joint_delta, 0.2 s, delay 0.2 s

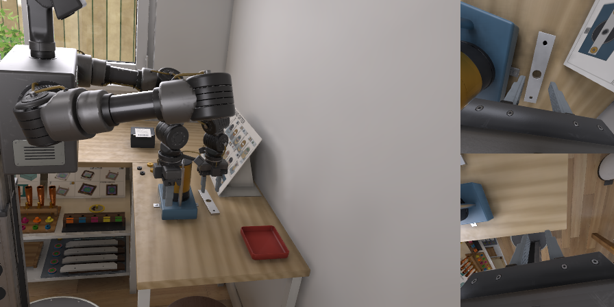R joints 108 25 -114 135 -67 1 17, 380 -181 962, 0 0 -100, 1 -100 0, 32. L joints 86 3 -116 58 -65 10 60, 611 101 825, 0 0 -100, 100 2 0, 48. Torso joints 753. Base. Camera 162 -1164 1556, 35 85 -39, 94 -32 13

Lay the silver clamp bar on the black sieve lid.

R500500500499499501499500 L485494494482510498492500 B500500500
